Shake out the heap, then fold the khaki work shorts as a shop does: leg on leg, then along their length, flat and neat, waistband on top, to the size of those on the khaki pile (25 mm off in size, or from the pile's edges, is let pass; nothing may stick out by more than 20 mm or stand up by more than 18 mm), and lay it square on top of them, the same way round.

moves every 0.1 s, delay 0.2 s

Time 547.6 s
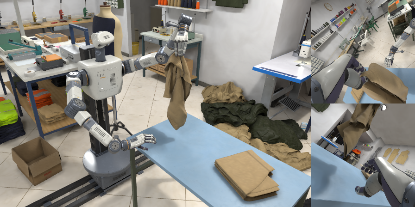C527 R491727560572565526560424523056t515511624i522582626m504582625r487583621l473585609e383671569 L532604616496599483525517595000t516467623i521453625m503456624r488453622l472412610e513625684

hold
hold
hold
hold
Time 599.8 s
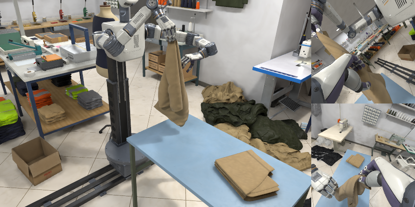C527 R526581620530594517550500413000t517540626i523553626m504548625r487547622l472549610e439590610 L547639650455588485584547528050t515486625i521420625m504420625r488420622l472418609e571610738

hold
hold
hold
hold
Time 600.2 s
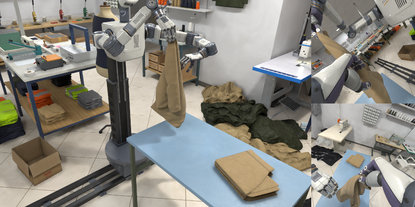C527 R526581620530594517550500413000t517540626i523553626m504548625r487547622l472549610e439590610 L547639650455588485584547528050t515486625i521420625m504420625r488420622l472418609e571610738

hold
hold
hold
hold
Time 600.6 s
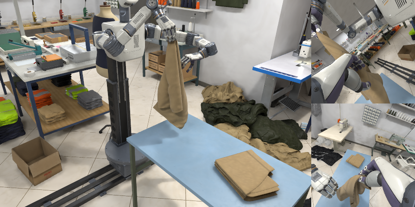C527 R526581620530594517550500413000t517540626i523553626m504548625r487547622l472549610e439590610 L547639650455588485584547528050t515486625i521420625m504420625r488420622l472418609e571610738

hold
hold
hold
hold
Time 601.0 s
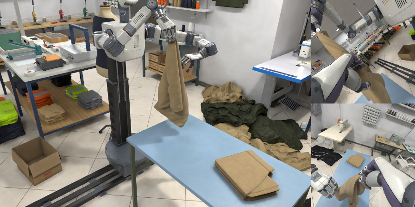C527 R526581620530594517550500413000t517540626i523553626m504548625r487547622l472549610e439590610 L547639650455588485584547528050t515486625i521420625m504420625r488420622l472418609e571610738

hold
hold
hold
hold
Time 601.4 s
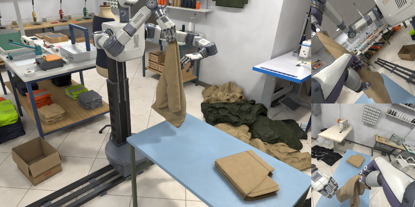C527 R526581620530594517550500413000t517540626i523553626m504548625r487547622l472549610e439590610 L547639650455588485584547528050t515486625i521420625m504420625r488420622l472418609e571610738

hold
hold
hold
hold
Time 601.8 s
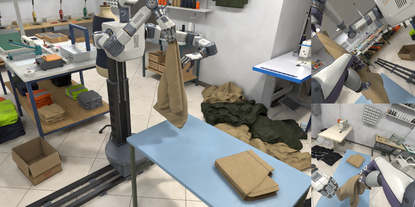C527 R526581620530594517550500413000t517540626i523553626m504548625r487547622l472549610e439590610 L547639650455588485584547528050t515486625i521420625m504420625r488420622l472418609e571610738

hold
hold
hold
hold
